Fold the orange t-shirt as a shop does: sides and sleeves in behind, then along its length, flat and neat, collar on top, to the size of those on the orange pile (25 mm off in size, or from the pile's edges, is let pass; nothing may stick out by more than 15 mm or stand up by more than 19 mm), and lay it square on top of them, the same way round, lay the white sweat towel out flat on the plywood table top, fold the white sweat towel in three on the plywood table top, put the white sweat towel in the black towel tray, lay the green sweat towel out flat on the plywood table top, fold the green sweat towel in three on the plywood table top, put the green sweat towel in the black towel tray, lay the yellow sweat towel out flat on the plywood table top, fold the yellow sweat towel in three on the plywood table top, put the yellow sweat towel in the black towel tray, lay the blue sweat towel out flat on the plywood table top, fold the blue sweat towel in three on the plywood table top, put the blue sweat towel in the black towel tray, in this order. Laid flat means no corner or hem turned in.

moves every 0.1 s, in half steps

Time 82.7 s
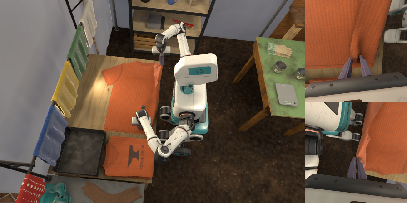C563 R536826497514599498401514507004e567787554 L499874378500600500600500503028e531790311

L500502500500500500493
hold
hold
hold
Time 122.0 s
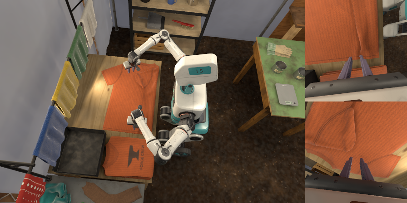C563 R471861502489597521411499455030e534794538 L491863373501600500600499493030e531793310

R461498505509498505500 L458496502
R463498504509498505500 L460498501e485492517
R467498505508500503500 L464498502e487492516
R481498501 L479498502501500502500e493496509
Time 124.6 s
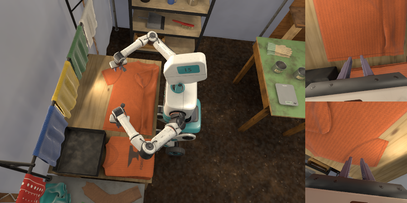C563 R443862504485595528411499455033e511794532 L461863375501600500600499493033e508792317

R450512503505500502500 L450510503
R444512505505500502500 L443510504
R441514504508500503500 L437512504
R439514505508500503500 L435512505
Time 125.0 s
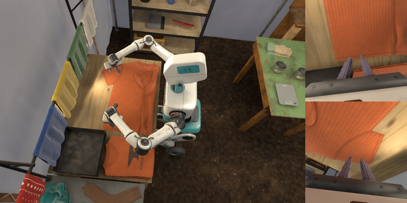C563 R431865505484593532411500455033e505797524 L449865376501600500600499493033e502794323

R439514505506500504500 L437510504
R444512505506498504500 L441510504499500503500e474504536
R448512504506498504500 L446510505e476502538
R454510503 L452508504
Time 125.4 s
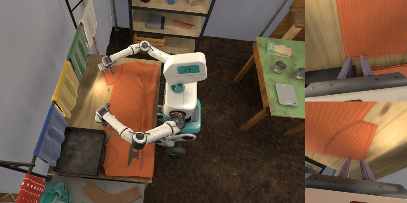C563 R419867506482591536411500455033e499801514 L436867377501600500600499493033e495795332

R462508502503500503500 L460508503
R479504502 L477504501
hold
L500498500
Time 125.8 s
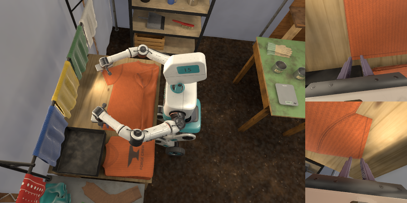C563 R413869507481591537411500455033e496804509 L431869377501600500600499493033e493797336

hold
L500500500
R496506501 L502508499
R493512505 L502516499
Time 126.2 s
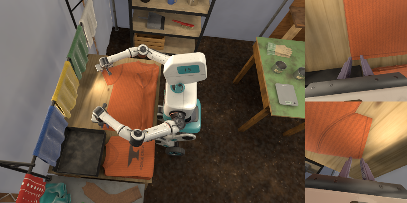C563 R413869507481591537411500455033e496804509 L431870377500600500600500493033e493797335

R494520507 L501522497
R493520509 L501524497
R493518509 L504522499
R494516507 L502518499
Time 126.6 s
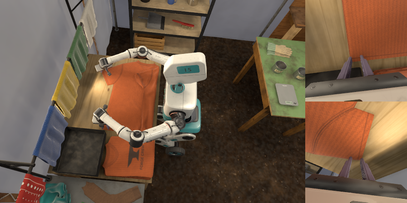C563 R412874509481591537411500455033e495807508 L431874377500600500600500493033e493799334

L501510497
hold
R500500500 L500500500
hold
hold
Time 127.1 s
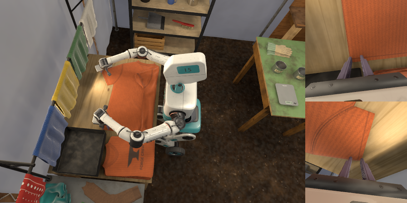C563 R411874509481591537411500455033e495808508 L431875377500600500600500493033e493799334

R499504503 L500504500
R499508503 L500508500
R499508503 L500510500
R499510503 L500512500
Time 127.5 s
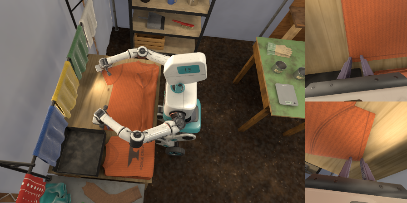C563 R411875509480591537411499455033e495808508 L431876377500600500600500493033e493800334

hold
R499510503
hold
L500512500
R499512503
R499512503502500499495 L500512500500500500495
R501512502
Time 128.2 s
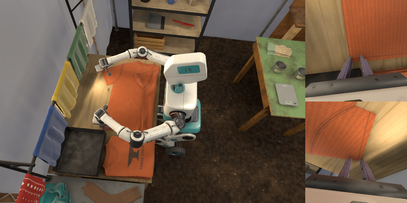C563 R411875510480590538411499455033e495808508 L431876377500600500600500493033e492800334

R503512503499500498490 L504512500500500500490
R504512505499500498500
R506512504499500498495 L504512500500500500495
R506512504 L506512500
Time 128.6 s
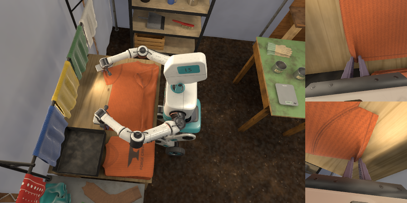C563 R412875510480590538411499455018e496808509 L432876377499600500600501493018e493799333

R505512502501500497495 L506512500502500499496
R506512504 L508512499
R506514504499500498496 L506510500499500498496
R506514504 L506512500499500498500
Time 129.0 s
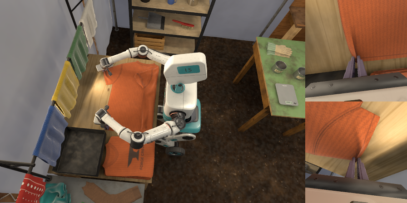C563 R412875511479590538411499454009e496807511 L433876377499600500600501493010e493799332

R506514504499500498497 L506510500499500498497
R508514503 L508510499
R508512503 L506512500
R508514503 L506512498
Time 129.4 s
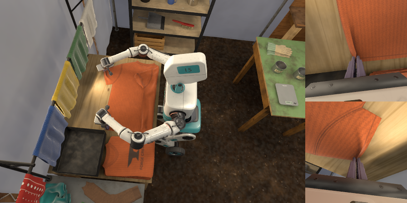C563 R413875511479590538411499454004e497807513 L434876377499600500600501493005e494799332

R506514504 L507512497
hold
hold
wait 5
R507500501501504497500 L504508499
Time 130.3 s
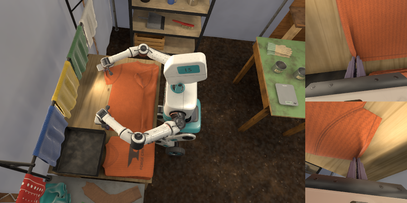C563 R414875511479590538411499455004e497807513 L435876376499600500600501493005e494799331

R509488501 L506502500
R508474499501504497500 L506498500501500497500
R508464499501506497500 L506492500
R510462498501506497500 L504488500
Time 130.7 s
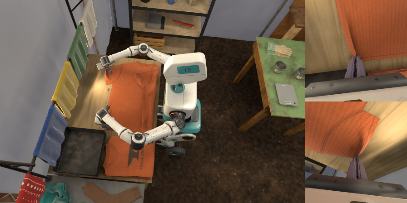C563 R416869511483590539409501458004e497804512 L436875376500600500600500493005e495799331

R513464499502506499500 L506486500
R514462498502508499500 L506486500
R516458498502508499500 L508486499
R521456498503508501500 L508484499501500502500
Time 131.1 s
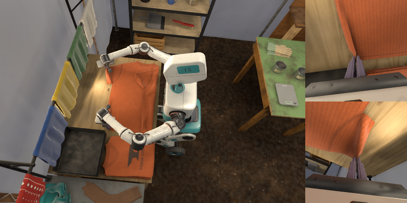C563 R419860511485590541407501463004e498800512 L437872376500600500600500493005e496797330

R523456499503510501500 L510482498
R527454498502510499500 L513482499500500504500
R529454497502510499500 L513484499
R532454498503510501500 L514484498501500502500
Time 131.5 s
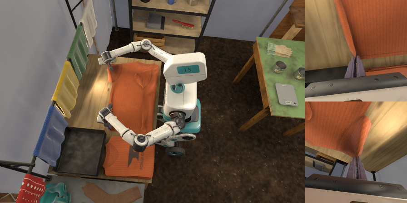C563 R425850510487589544405501470004e501794513 L440868376498600500600503493005e498795327

R536458498503512501500 L514486498501500502500
R538464498502512499500 L516488498501500504500
R540466497502512499500 L517490500500500504500
R545468495503514501500 L517492500500500506500
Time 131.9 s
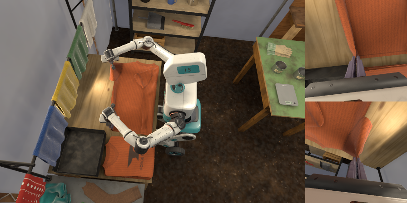C563 R433842510491588546402501478004e504789516 L443865376494600501600506493005e501794324

R550470495501516504500 L519492499501500508500
R554472495501516504500e530462516 L521492498501500508500
R559472496501516504500e534456514 L521492498500500506500
R563472496501518504500e535462516 L523494497500500506500
